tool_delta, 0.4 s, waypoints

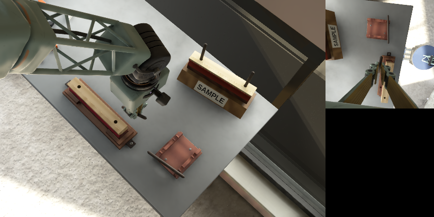R -20 936 423, -6 100 7, -71 1 -70, 8. Camera 1077, 6 91 42, 100 -6 0

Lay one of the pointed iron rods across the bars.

R385527479499552498492
